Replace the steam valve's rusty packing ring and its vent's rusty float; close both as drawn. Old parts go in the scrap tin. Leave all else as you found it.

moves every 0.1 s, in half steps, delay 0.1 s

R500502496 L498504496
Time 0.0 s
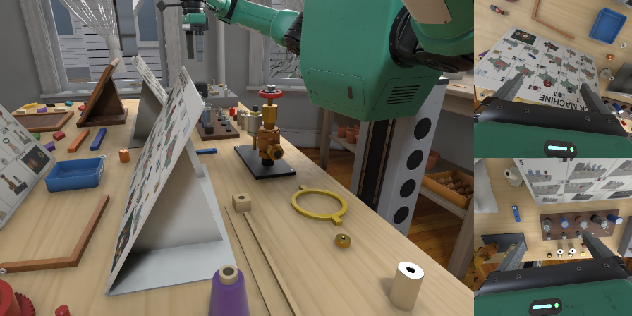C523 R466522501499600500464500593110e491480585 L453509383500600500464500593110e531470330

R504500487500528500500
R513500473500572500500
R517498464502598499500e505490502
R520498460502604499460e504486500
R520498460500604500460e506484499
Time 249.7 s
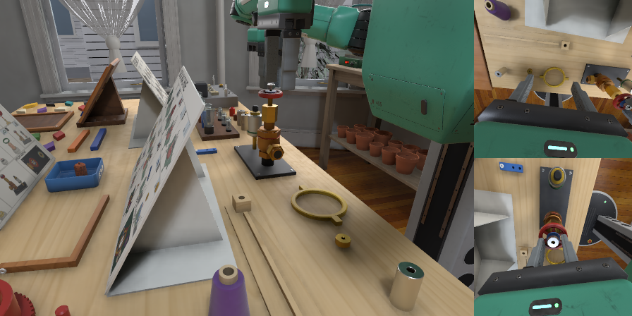C523 R519533434500600500581500559031e503485525 L515521375500600500481500598074e547472289

R497502499499384498500
R496502497500384500500
R496502497500384500500e497504495
R496502497500384500500
R499502498500384500500
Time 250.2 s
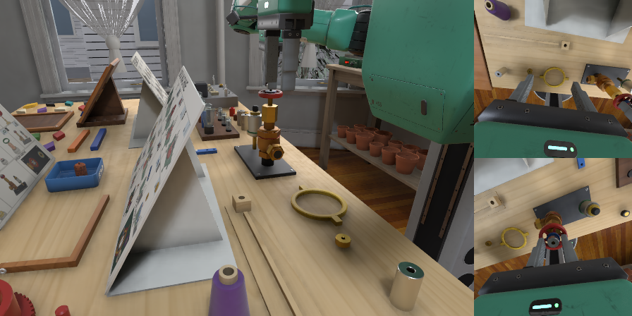C523 R519532434500600500482500598031e502492524 L515521375500600500481500598074e547473289

R499502498499382498500e497506495
R497502499499382498500
R497502499500392500500e498498496
R496502497500434500500
R496502497500478500469
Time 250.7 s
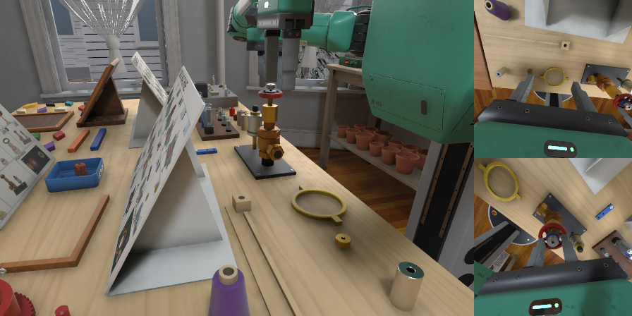C523 R519532434500600500406500534031e501498523 L515521375500600500481500598074e547472289

hold
R497502499500500500500
hold
R497502499500508500500
R497502499500550500500
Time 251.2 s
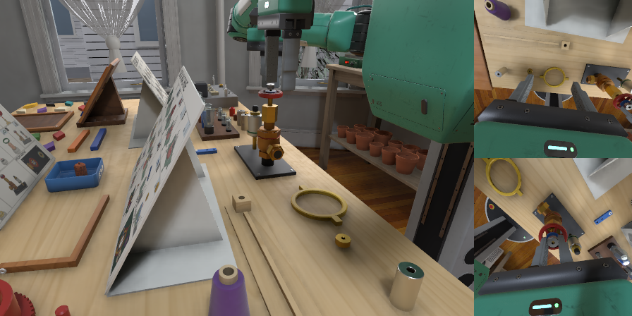C523 R519532434500600500405500531019e501498523 L515521375500600500481500598074e547472289

R497502499502594499500
R497502499502612499500e505462502
R497502499500616500500
R497502499500618500500e509458504
R497502499500618500500
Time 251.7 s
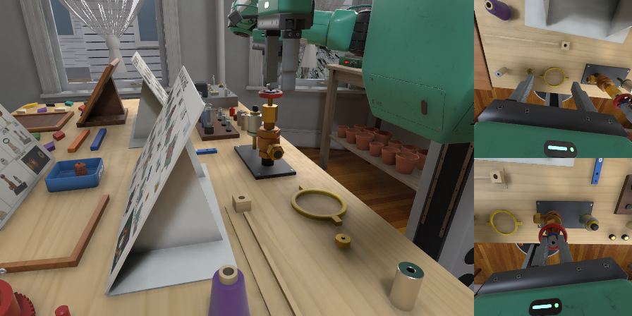C523 R519532434500600500467500595019e501494524 L515521375500600500481500598074e547472289

R497502499500616500500
R496502497500616500500e510458502
R498502496502616499500
R498502496500616500500
R498502496500616500500e512458505
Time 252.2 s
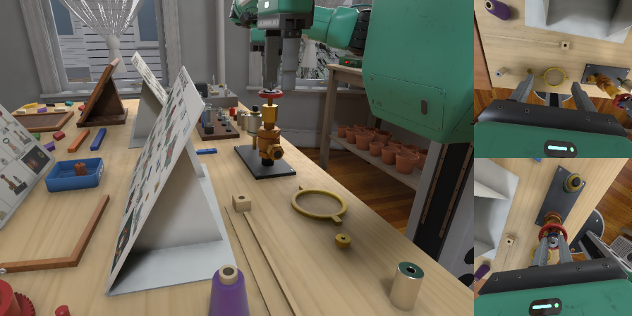C523 R519532434500600500571500570019e503488525 L515521375500600500481500598074e547472289

R498502496500618500500
R498502496500618500500
R496502497500616500500e515456503
R496502497500616500500
R496502497502618499500
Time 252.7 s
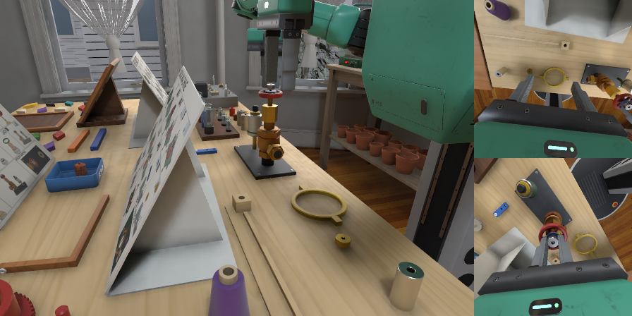C523 R519532434500600500594500466019e505481526 L515521375500600500481500598074e547472289

R496502497502616499500e516454501
R496502497501616502500
R496502497501618502500
R496502497500618500500e520454503
R496502497500616500500
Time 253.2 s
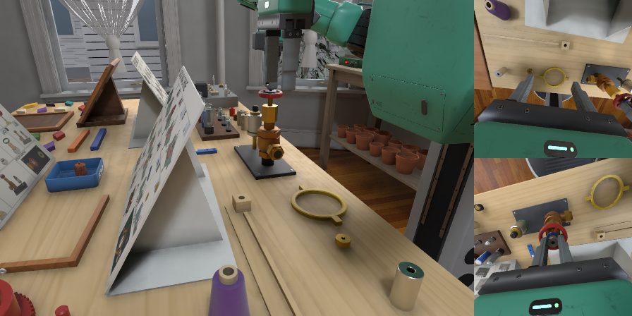C523 R519533434500600500510500400019e507474526 L515521375500600500481500598074e547473289

R496502497502616499500
R496502497502616499500e522452500
R496502497500608500500
R496502497500566500500
R496502497502524499500
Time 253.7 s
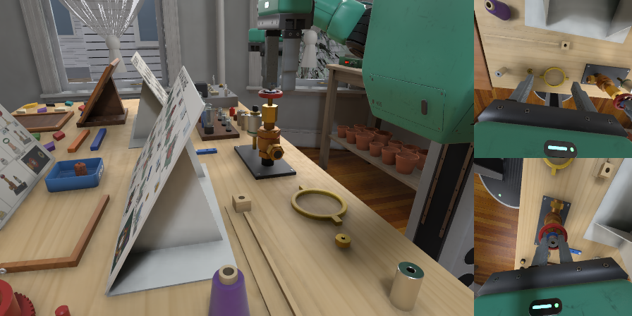C523 R519533434500600499419500441019e510465525 L515521375500600500481500598074e547472289

hold
hold
R497502499500498500512
hold
hold
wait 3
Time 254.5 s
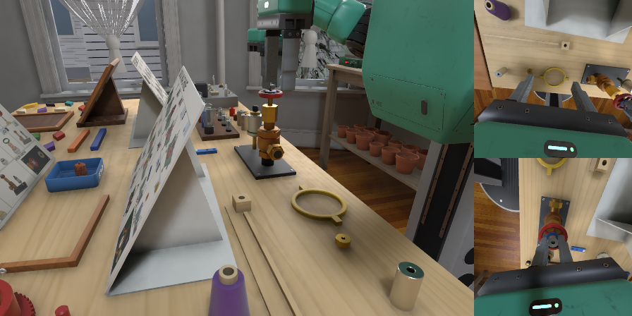C523 R519533434500600500417500445019e511465525 L515521375500600500481500598074e547472289

R496502497500492500500
R496502497500450500500
R499502498500406500500
R497502499499388498500e500510509
R497502499499384498500
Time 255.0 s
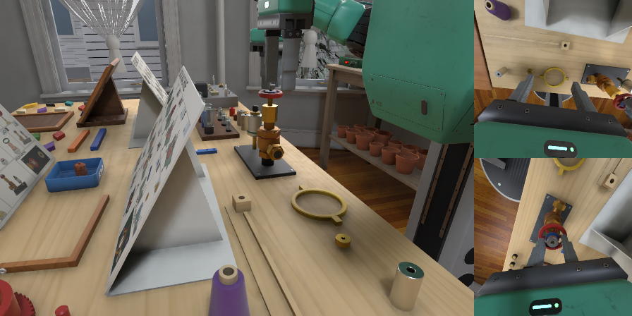C523 R519533434500600500443500418031e509468525 L515521375500600500481500598074e547472289

R496502497498382501500
R496502497498382501500e499512507
R497502499500384500500
R499502498499384498500
R497502499499384498500e501506502
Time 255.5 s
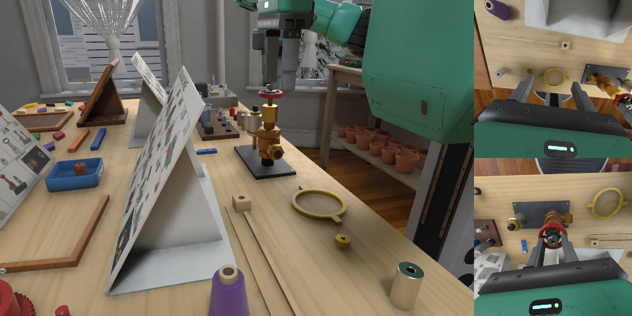C523 R519533434500600500549500413031e506476525 L515521375500600500481500598074e547472289

R496502497500384500500
R496502497500384500500
R497502499499382498500
R497504499499382498500e499508503
R497504499500384500500
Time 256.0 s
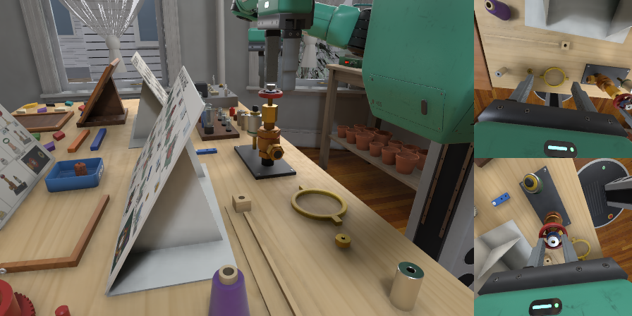C523 R519532434500600500600500507031e504483525 L515521375500600500481500598074e547472289

R498502496500384500500
R498502496499384498500e498506501
R497502499499384498500
R497502499499384498500
R497502499500382500500e497506499
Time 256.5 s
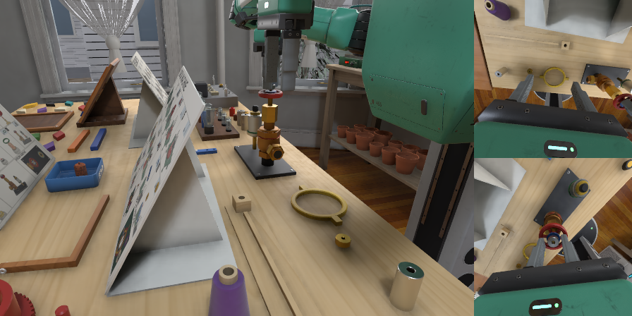C523 R519533434500600500537500593031e503490525 L515521375500600500481500598074e547472289

R496502497500382500500
R496502497500384500500
R496504497499384498500e497508495
R497502499499384498500
R499502498500392500500e497500495
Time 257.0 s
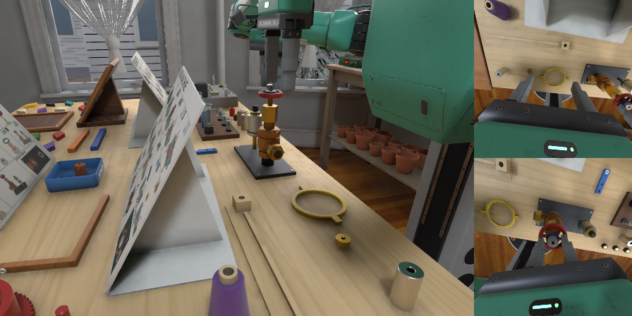C523 R519533434500600500432500574031e501496524 L515521375500600500481500598074e547472289

R499502498500432500500
R496502497500476500469
hold
hold
hold
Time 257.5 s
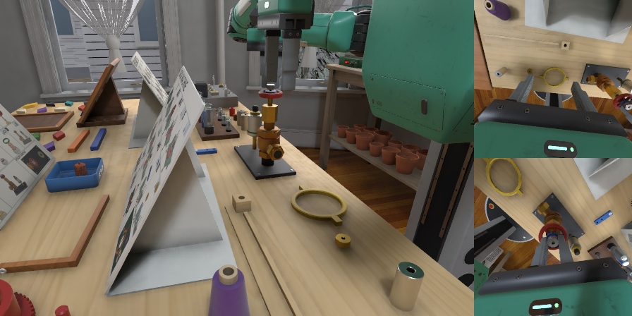C523 R519533434500600500404500529020e501499523 L515521375500600500481500598074e547472289

R497502499500510500500
R497502499500550500500
R497502499500594500500
R497502499502614499500e506458504
R497502499502616499500
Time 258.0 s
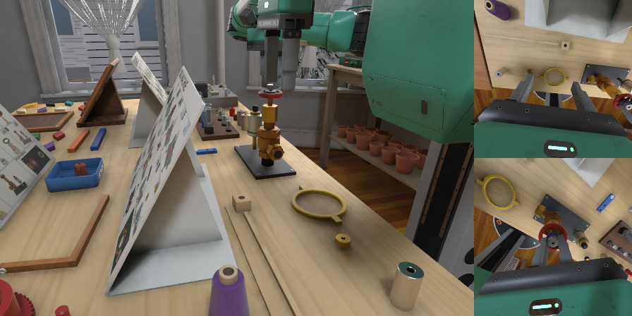C523 R519533434500600500422500563019e501497524 L515521375500600500481500598074e547472289

R497502499500616500500
R497502499500616500500e509460504
R499502498500618500500
R498502496500618500500
R498502496500616500500e511456503
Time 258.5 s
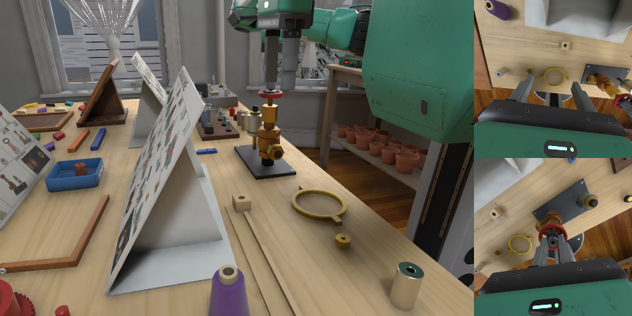C523 R519533434500600500523500597019e502491525 L515521375500600500481500598074e547472289

R498502496500616500500
R498502496500616500500
R498502496500616500500e511462503
R498502496500616500500
R498502496502618499500e513456503
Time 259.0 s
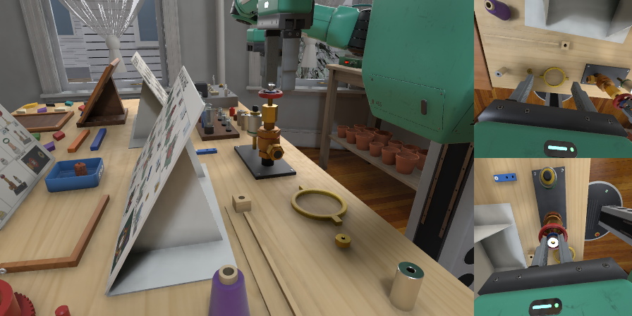C523 R519533434500600500598500522019e504484526 L515521375500600500481500598074e547472289

R496502497502616499500
R496502497500616500500
R496502497500618500500e518454504
R496502497500618500500
R496502497501616502500
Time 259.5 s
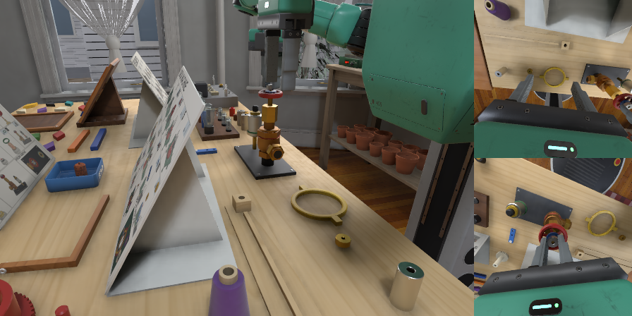C523 R519533434500600500562500421019e506477526 L515521375500600500481500598074e547472289

R496502497501616502500e518454500
R496502497500616500500
R496502497502616499500
R496502497502618499500e522450500
R496502497500610500500
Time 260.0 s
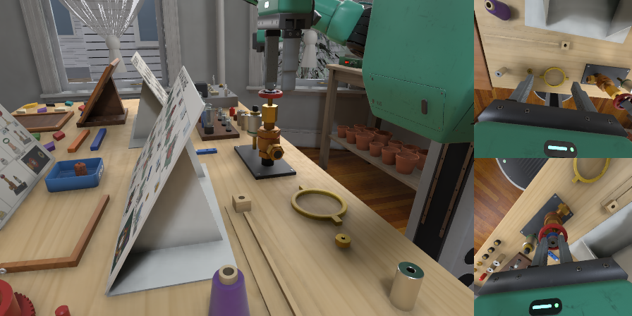C523 R519533434500600500456500410019e509469525 L515521375500600500481500598074e547472289

R496502497500566500500
R496502497502522499500
hold
R497502499500500500500
R497502499500500500512
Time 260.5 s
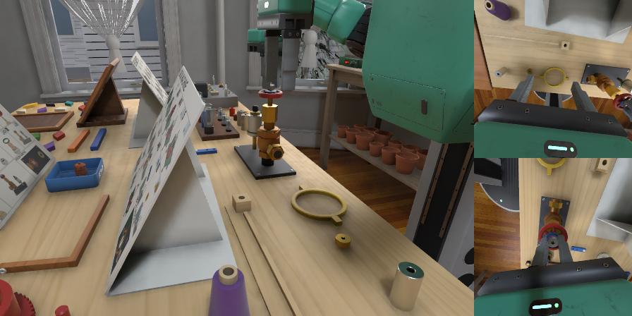C523 R519533434500600500417500445019e510465524 L515521375500600500481500598074e547472289

hold
hold
hold
R496502497500490500500
R496502497500450500500
